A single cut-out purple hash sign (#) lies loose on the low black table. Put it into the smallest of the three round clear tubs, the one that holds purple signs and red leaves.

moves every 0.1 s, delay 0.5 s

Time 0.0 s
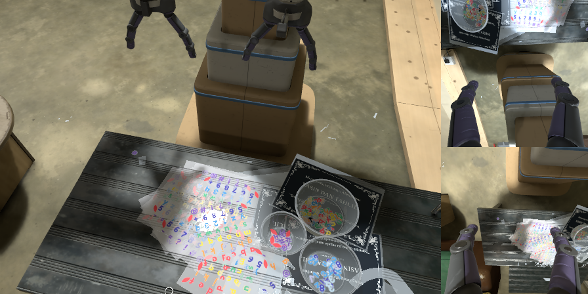C554 R467616405500600500597500477126t500426646i500574647e421522414 L533618395500600500403500523126t500575646i500426647e589578426

R501499501 L501499501
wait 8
R500498500t500501500i500499500 L502499500
R497495499500496500500t500512500i500488500 L510500499500498500500
R493492496500492500500 L522501497500496500500
R490489494500487500500t500511499i500489499 L535502495500494500500
R487487492500483500500t500507499i500490499 L546504494500493500500
R485485491500481500500t500506500i500489500 L550505494500492500500
R485485491500481500500t500505500i500488500 L552505496500491500500
R485485491500481500500t500506500i500488499 L551504497499490499500
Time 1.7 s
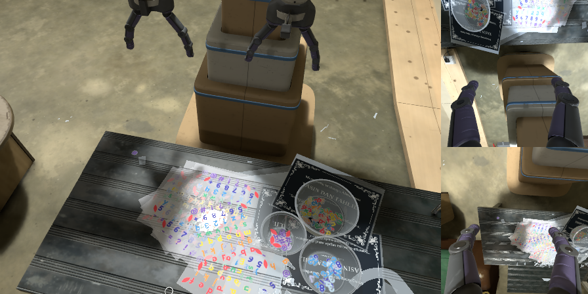C554 R466615404500600500598500480118t500432647i500567647e421521414 L536618395500600500402500522126t500575646i500426647e590578427

R484485491500481500500t500507500i500488495 L550504499499490499500
R484485491500481500500t500508500i500488489 L551505501500490499500
R484485491499481501500t500508500i500487485 L551505503500490499500
R485485491499482501500t500508497i500489489 L550504505500489499500
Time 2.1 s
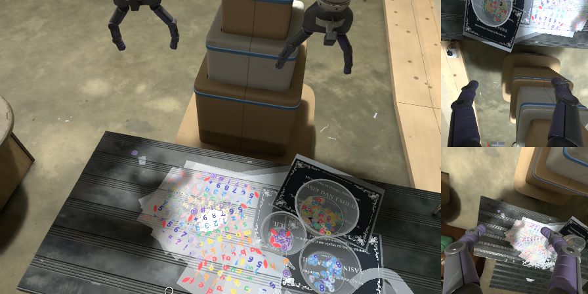C554 R460610401500600500600500505095t500443646i500554647e416516416 L555620392499600501401499511126t500575646i500426647e603579432

R485485492500482500500t500508494i500489494 L550504507500488499500
R484485491500481500500t500508490i500490498e495486504 L550504510500488499500
R484485491500481500500t500512487i500489499e496485504 L550504514500488499500
R484485491500481500500t500511490i500495500 L549504518500487499500
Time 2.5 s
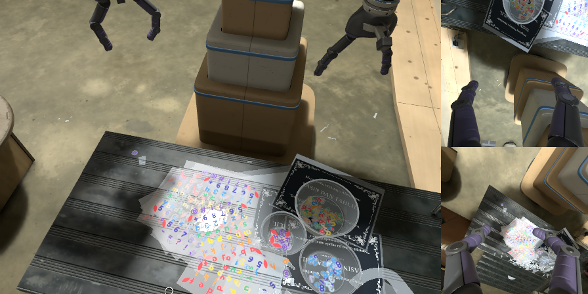C554 R453604397501600500594499533070t500451646i500537639e412510419 L577622392499600500400499496126t500575646i500426647e614577442

R485485492500481500500t500509494i500495500 L546504520500487499500
R486487493500483501500t500506498 L539503521500488498500
R488489494500486501500t500505500 L532503521500490498500
R491491495500489500500t500505500 L524502518500492499500
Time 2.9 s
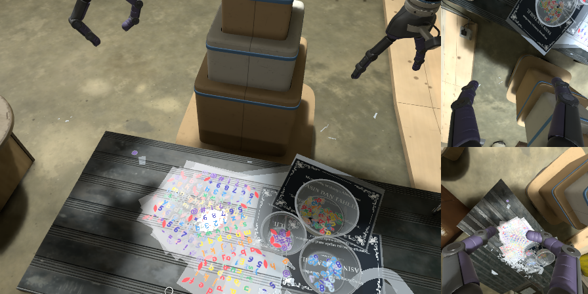C554 R446598393500600500582500557046t500462638i500525631e409505421 L598624395499600500402499479126t500575646i500426647e619575453

R493492496500492500500t500504499i500498499 L517501514501494499500
Rt500507497i500492496 L509501509501496499500
Rt500504500i500499500 L504500504
Rt500503499i500494498 L501500501500500500500
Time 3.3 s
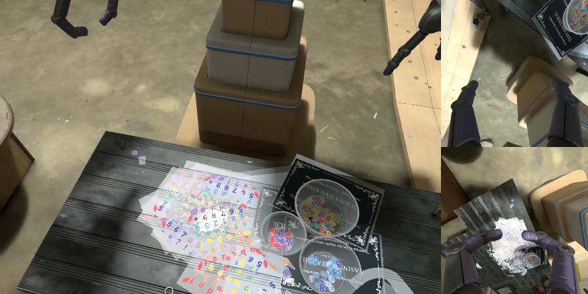C554 R440593389500600500564500576029t500473630i500519631e407500423 L616625403499600500407499462126t500575646i500426647e617573463

Rt500501502i500504502 L500499501
hold
Rt500500501
hold
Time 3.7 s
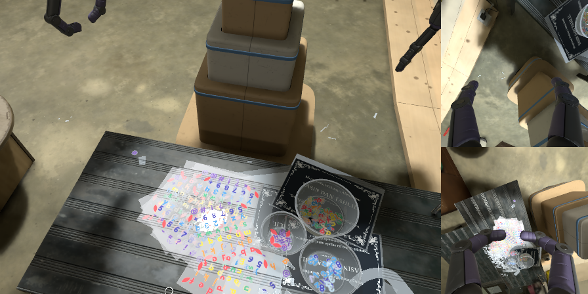C554 R438590387500600500557500582018t500480629i500514629e407498424 L622626408500600500411500455126t500575646i500426647e615572468

R500498501500499500500
hold
R500498502
hold
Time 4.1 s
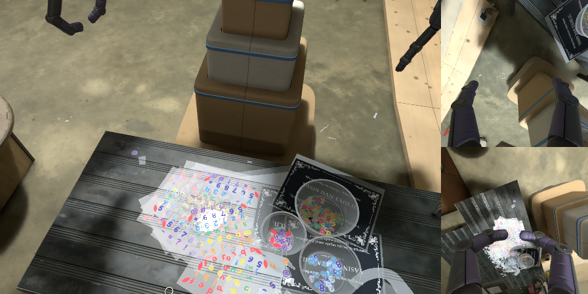C554 R438591387500600500557500582018t500482630i500516630e407498424 L622626408500600500410500455126t500575646i500426647e614572468

hold
hold
hold
R500502501e500505500 L500502501e502503499
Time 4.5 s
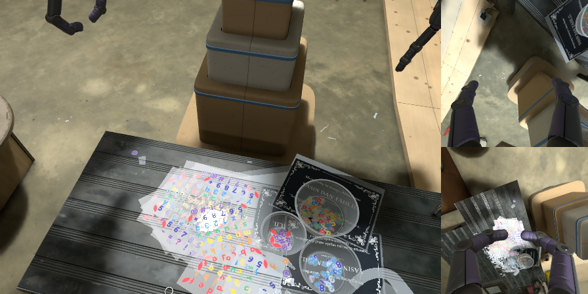C554 R438590387500600500556500583020t500482630i500518630e407498424 L622626408500600500410500455126t500575646i500426647e614572468

R500506501e499511500 L500505501e500508500
R500510501e498517500 L500509501e498512500
R500512501e498519500 L500512501e497514500
R500515500e498522499 L500516500e496517499
R501518501e498525499 L501519501e495520499
R501522501e498528499 L501522501e493522499
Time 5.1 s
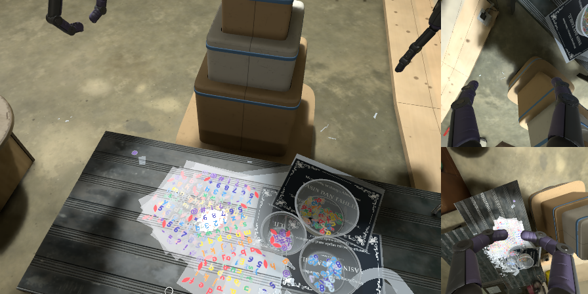C554 R438591388500600500556500583020t500482630i500518630e407498424 L622627408500600500410500456126t500575646i500426647e615573468

R500525501e498529498 L500525501e491523499
R500524501e499528499 L500523501e493522499
R501520501e498525499 L500520501e497521499
R500519501e498525499 L500520501e497521499
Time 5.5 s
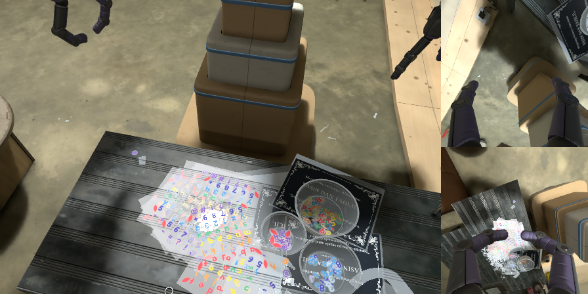C554 R438598388500600500556500583020t500482630i500518630e406506424 L622633408500600500411500455126t500575646i500426647e613579468

R500519501e498524499 L501520501e497521499
R500521501e499525498 L501520501e497521499
R501519501e499524498 L500519500e498521499
R501519501e499524498 L500520500e498521499
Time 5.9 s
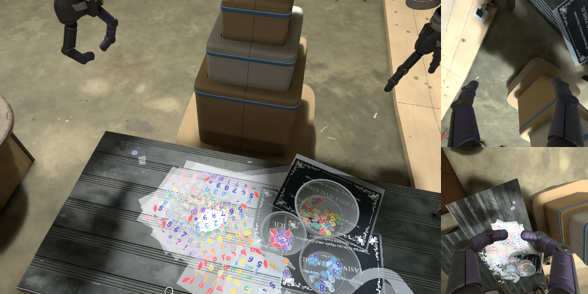C554 R438608388500600500556500583020t500482630i500518630e405518424 L622643408500600500410500455126t500575646i500426647e610588468

R500518501e499523498 L500519501e499520499
R500521501e499525498 L500521501e497521499
R500520500e499524498 L500519501e497521499
R500521500e499526498 L501520501e497521499
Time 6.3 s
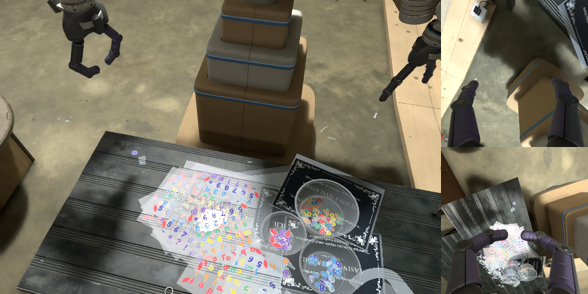C554 R438617388500600500556500583020t500482630i500518630e404529423 L622652408500600500410500455126t500575646i500426647e608597468

R500520501e498525498 L501520501e497521498
R501519502e498524498 L500520500501500500500e497521499
R501519501e498524498 L500520501e498521499
R500520500e499525497 L500520501e497520499
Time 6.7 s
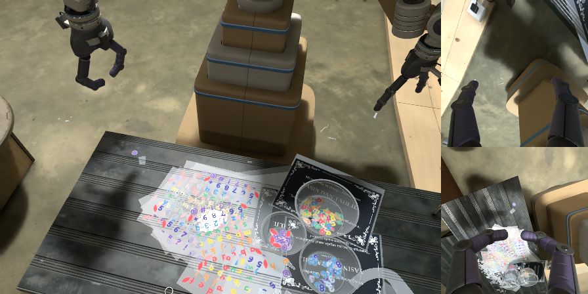C554 R438626388500600500556500583020t500482630i500518630e403539423 L622661408500600500410500455126t500575646i500426647e607606468

R500518501e499523497 L500519501e498520499
R500519501e498522497 L501520500e497520499
R500520501e499522497 L501520500e497521499
R500519500e499522497 L500519501e497520499
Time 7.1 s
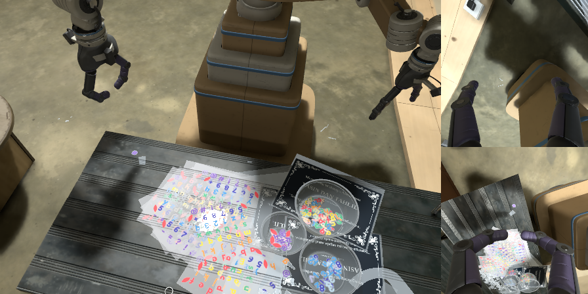C554 R438635388500600500556500583020t500482630i500518630e402549422 L622670408500600501410500455126t500575646i500426647e605615467

R501519501e499521497 L500519501e498520500
R501520501e499522497 L500520501e496521499
R500521501e498523497 L500521501e495521498
R500520501e498522497 L500521500e496521498
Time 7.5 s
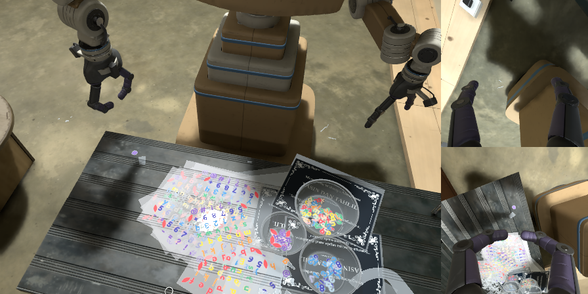C554 R438644388500600500556500583020t500482630i500518630e402559422 L622679408500600501410500455126t500575646i500426647e604623467

R500519501e498521496 L500520500e497521498
R500520501e498522496 L500520500e497521498
R500520500e498522496 L500520501e496521498
R501521500e498522496 L501521501e495521498
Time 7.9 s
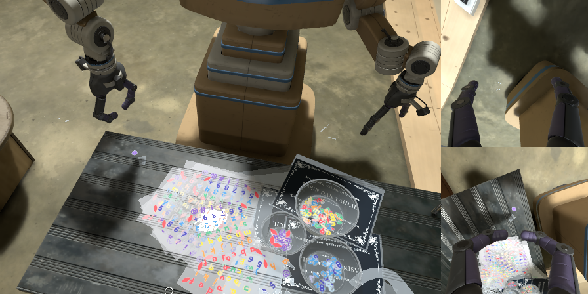C554 R438653388500600500556500583020t500482630i500518630e401568420 L622688408500600501410500455126t500575646i500426647e602632467

R501520501e498521496 L501520501e496521498
R500520501e498522496 L500521500e495521497
R500520501e498522496 L500521500e495521497
R500519500e498521496 L500521500e495520498
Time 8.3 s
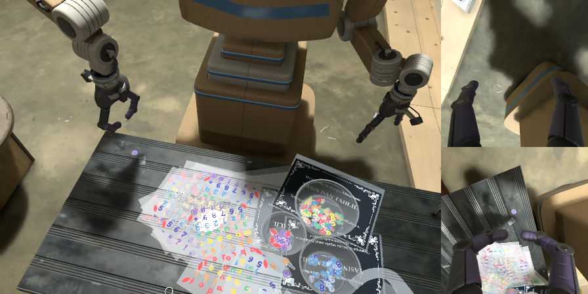C554 R438662388500600500556500583020t500482630i500518630e400578419 L622697408500600501410500456126t500575646i500426647e600641466

R500518500e498520496 L500519500e496520498
R501519501e498521496 L500519500e495520498
R501518501e498521496 L500519500e495520498
R500515500e498519496 L501517500499500500500e496520498
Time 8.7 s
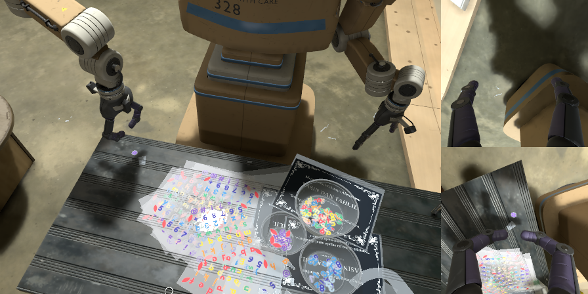C554 R438671388500600500556500583020t500482630i500518630e399587418 L622706408500600501410500456126t500575646i500426647e598650465

R500512500e497516496 L501513500e499519500
R500508500e498512497 L500509500e499513499
R500505500 L500506500e497508499
hold
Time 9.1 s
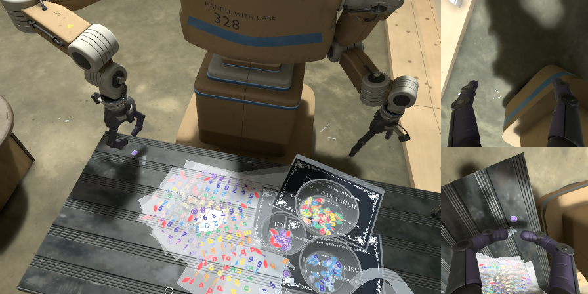C554 R438680388500600500556500583020t500482630i500518630e398595417 L622715408500600501410500456126t500575646i500426647e595658464

hold
L500500500
hold
hold
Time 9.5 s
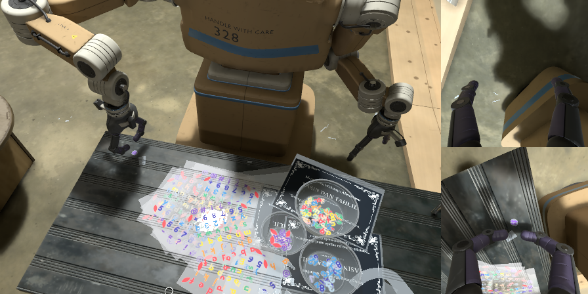C554 R438685388500600500556500583020t500482630i500518630e396602415 L622720408500600500410500456126t500575646i500426647e594666464

hold
R500503501
R500509501499501500500
R500512500
R500513500
R501512500
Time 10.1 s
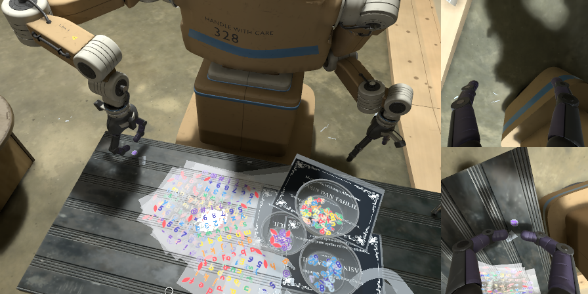C554 R438685388500600500556500583020t500482630i500518630e396603415 L622721408500600500410500456126t500575646i500426647e593667463

R501511501
R500509501
R500506501
R500504500
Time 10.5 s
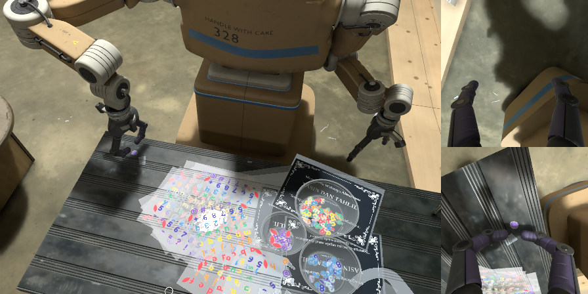C554 R438689388500600500557500582020t500482630i500518630e396605415 L622721408500600500410500456126t500575646i500426647e593667463

R500503501
R500502501
R500501501
hold
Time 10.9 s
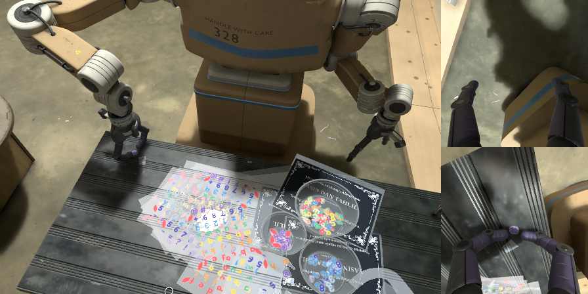C554 R438694388500600500557500582020t500482630i500518630e397608415 L622721408500600500410500456126t500575646i500426647e593667463

R500500501
Rt500499501
Ri500501502
Rt500499502
hold
Rt500503501i500498501
R500500501t500505501i500495501
Rt500504500i500495500
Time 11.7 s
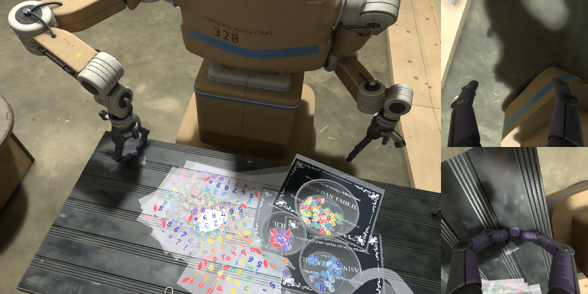C554 R438695387500600499557500582019t500482630i500518630e397609415 L622721408500600500410500456126t500575646i500426647e593667463

Rt500504500i500495500
Rt500503500i500495500
R500499501i500495500
Rt500503500i500496500
R501500501t500503500i500495500
Rt500504500i500495500
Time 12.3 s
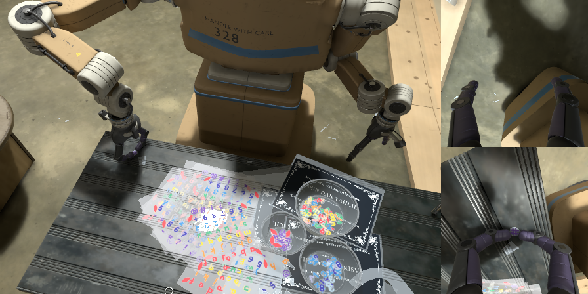C554 R438695387500600499557501582012t500486630i500514630e397609415 L622721408500600500410500456126t500575646i500426647e593667463

hold
Rt500504501i500496501
R500500501t500504500i500495500
Rt500500499i500498499
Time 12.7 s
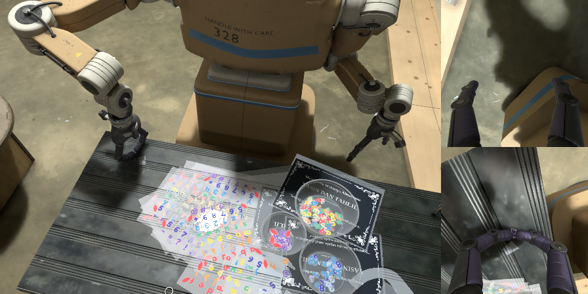C554 R438695387500600499557500582003t500489630i500509630e397609415 L622721408500600500410500456126t500575646i500426647e593667463

Rt500501498i500497498
R500500501t500501499
hold
hold
R500495501
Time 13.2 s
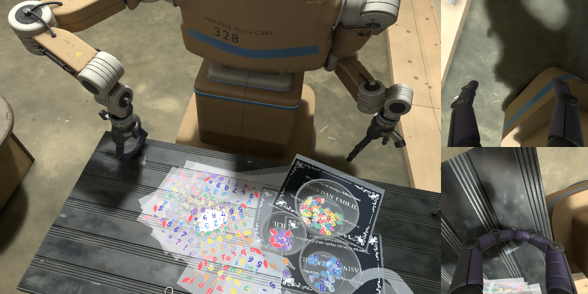C554 R438695387500600499557501582000t500492631i500507631e397609415 L622721408500600500410500456126t500575646i500426647e593667463

R500491501e500491499
R500486500e501485498
R500484500e501481498
R500483501e501482499
R501485501e501486499
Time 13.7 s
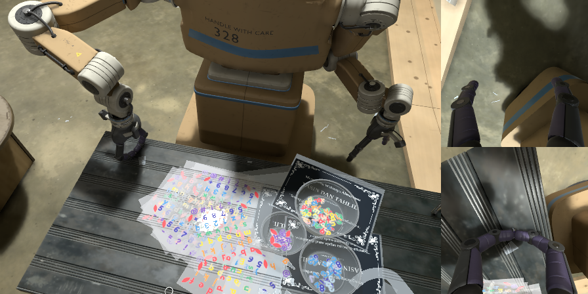C554 R438695388500600500557500582000t500491630i500506631e397609415 L622721408500600500410500456126t500575646i500426647e593667463

R500490500
hold
hold
hold
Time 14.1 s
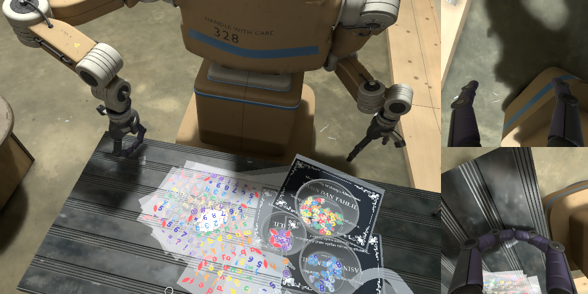C554 R438689388500600499557501582000t500491630i500506631e397603415 L622721408500600500410500456126t500575646i500426647e593667463

hold
hold
hold
hold
